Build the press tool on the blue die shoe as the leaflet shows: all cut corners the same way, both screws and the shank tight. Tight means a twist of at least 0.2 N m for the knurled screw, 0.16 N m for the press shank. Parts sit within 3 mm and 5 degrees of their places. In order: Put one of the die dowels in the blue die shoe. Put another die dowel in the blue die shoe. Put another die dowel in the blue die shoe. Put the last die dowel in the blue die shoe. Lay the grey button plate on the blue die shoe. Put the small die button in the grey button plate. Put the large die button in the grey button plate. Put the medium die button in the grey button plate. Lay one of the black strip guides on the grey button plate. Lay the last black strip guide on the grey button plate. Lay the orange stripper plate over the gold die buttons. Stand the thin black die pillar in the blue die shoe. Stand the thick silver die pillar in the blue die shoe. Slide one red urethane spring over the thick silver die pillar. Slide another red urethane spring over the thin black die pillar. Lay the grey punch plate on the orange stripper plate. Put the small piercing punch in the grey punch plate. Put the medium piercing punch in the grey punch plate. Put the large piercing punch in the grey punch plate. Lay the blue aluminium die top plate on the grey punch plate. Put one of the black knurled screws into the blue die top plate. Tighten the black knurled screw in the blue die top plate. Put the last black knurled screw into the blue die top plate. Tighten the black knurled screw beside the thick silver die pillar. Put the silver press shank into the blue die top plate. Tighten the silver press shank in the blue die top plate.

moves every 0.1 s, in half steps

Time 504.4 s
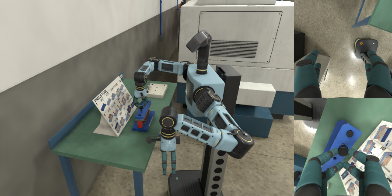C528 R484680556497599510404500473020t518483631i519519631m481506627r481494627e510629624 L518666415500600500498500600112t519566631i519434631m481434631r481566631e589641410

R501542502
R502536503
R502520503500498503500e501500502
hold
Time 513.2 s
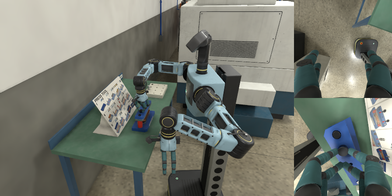C528 R488686555507599508427500568019t518483630i519518631m481506627r481494627e510632623 L518666415500600500498500600112t519566631i519434631m481434631r481566631e589641410

R512498483498650501500i500479491
R507498482498650501500t500513495m500493496r500507496
R504498482500650500500i500480492m500493497r500507497
R498498481500650500500m500494497r500506497e502498506
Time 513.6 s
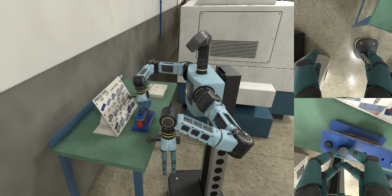C528 R490686552510599500504500600020t518482631i519518631m481506627r481494627e511633624 L518666415500600500498500600112t519566631i519434631m481434631r481566631e589641410

R495498484500650500500e501494504 Le497494500
R491498484500650500500
R486498488500650500500t501512496i500481492
R484500492500650500500
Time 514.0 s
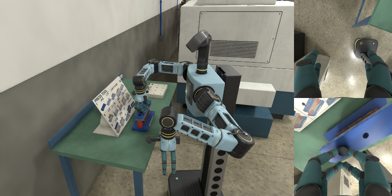C528 R488686548507599492579499561020t518482631i519519631m481506627r481494627e511632625 L518666415500600500498500600112t519566631i519434631m481434631r481566631e589641410

R482498496500650503500
R481498502500650503500
R482498506500650500500i499482493m500495498
R483498511500650500500i499482493r500505498
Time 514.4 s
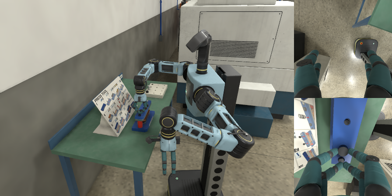C528 R484686548498600490598500479020t519482631i519518631m481506627r481494627e511632625 L518666415500600500498500600112t519566631i519434631m481434631r481566631e589641410

R485498514500648500500i499482493e497492500
R488498517500648500500i499482493e499490498
R490498520500650500500e499492498
R494498522500642500500e499492498
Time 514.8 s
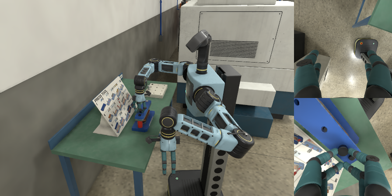C528 R481686550492600495548499412020t519482631i519518631m481506627r481494627e511631625 L518666415500600500498500600112t519566631i519434631m481434631r481566631e589641410

R498498517501602502500
R502498509501556502500
R504498505
hold
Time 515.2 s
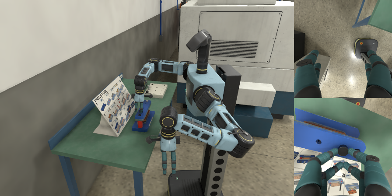C528 R480686552490599500504500400020t519482631i519518631m481506627r481494627e511630625 L518666415500600500498500600112t519566631i519434631m481434631r481566631e589640410

hold
Rt500511497i499483494m500496498r500504498
hold
Rt500508497i500487495m500497498r500503498
R503498500500498500500t500503499i500495499m500499500r500501500
R503498500500488500500t500499500i500501500m500501500r500499500
R504496495500448500500t500497500i500503500m500503500r500497500
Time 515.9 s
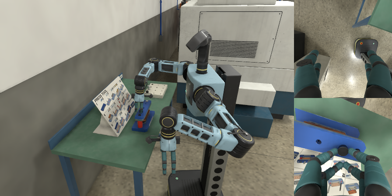C528 R480686552490599500506500400022t519481631i519519631m481507628r481493628e511630625 L518666415500600500498500600112t519566631i519434631m481434631r481566631e589640410

R507496490499402498500t500496499i500505499m500505500r500495500
R511498484499368498500
R513500485500354500500t500499500i500501500m500507501r500493501
R517500487500350500500m500509502r500491502
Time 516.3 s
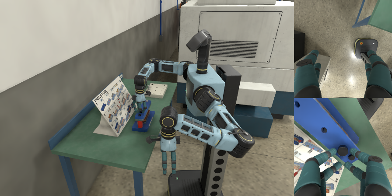C528 R482686549493600494564500424030t519477630i519524630m481512628r481488628e511631625 L518666415500600500498500600112t519566631i519434631m481434631r481566631e589640410

R520498490500350500500m500509503r500491503
R522498496500350500500m500507502r500493502
R523498500500350500500t500499500m500505502r500495502
R524500505500350500500
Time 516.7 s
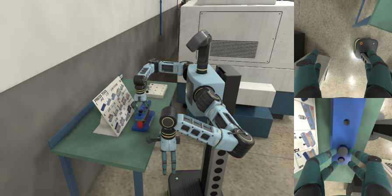C528 R485686548500600491600500500029t519478631i519523631m481521630r481479630e511632625 L518666415500600500498500600112t519566631i519434631m481434631r481566631e589640410

R523500510499350498500
R520500513499350498500
R518498517500350500500e498494497
R515498519498350501500
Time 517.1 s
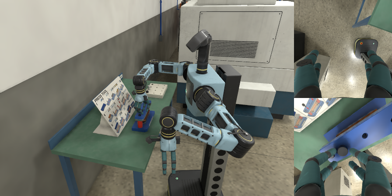C528 R488686549508599493572499569030t519477631i519523631m481522631r481478631e511633624 L518666415500600500498500600112t519566631i519434631m481434631r481566631e589640410

R511498522500350500500
R505500524500350500500
R501500524500350500500
R495500524500350500500
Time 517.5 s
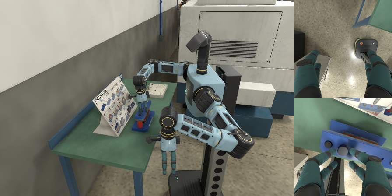C528 R489686553510600502483500599030t519477631i519523631m481522631r481478631e511632624 L518666415500600500498500600112t519566631i519434631m481434631r481566631e589641410

R491498522500350500500
R488498517500350500500
R485498514500350500500
R483500511500350500500
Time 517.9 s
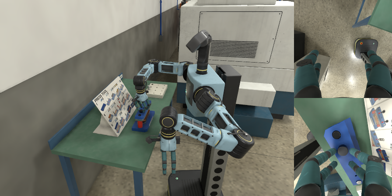C528 R487686556505600508414500551030t519477631i519523631m481522631r481478631e510632624 L518666415500600500498500600112t519566631i519434631m481434631r481566631e589641410

R480500507500350500500e500492500
R480500503501350502500e500490500
R480500497501350502500e500490500
R484502492500350500500
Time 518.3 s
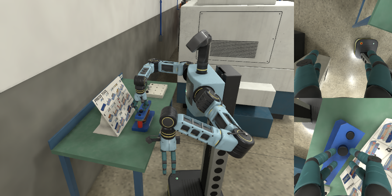C528 R484686556497600509403500477030t519477631i519523631m481522631r481478631e511631624 L518666415500600500498500600112t519566631i519434631m481434631r481566631e589641410

R486502491500358500500
R491500492500398500500
R495500496500444500500
hold
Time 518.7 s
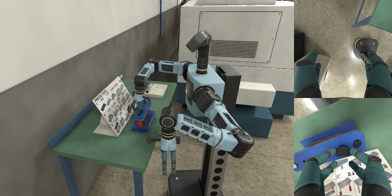C528 R481686555492600505445500416030t519477631i519523631m481522631r481478631e511631624 L518666415500600500498500600112t519566631i519434631m481434631r481566631e589641410

hold
hold
R504498502
Rt500505500i500495500m500495500r500505500
R502498503500502500500
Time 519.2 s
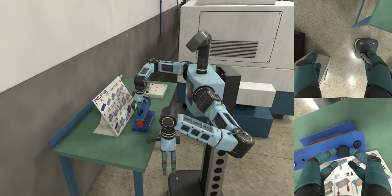C528 R481686555492600505447500415025t519479631i519521631m481520631r481479631e511631624 L518666415500600500498500600112t519566631i519434631m481434631r481566631e589641410

R502500503t500505500i500495500m500495500r500505500
R502500503500504500500t500501500i500499500m500499500r500502500
R502500503501504502500t500510496i500484494m500486494r500515494
R502500503501506502500t500518492i500471486m500473486r500527486
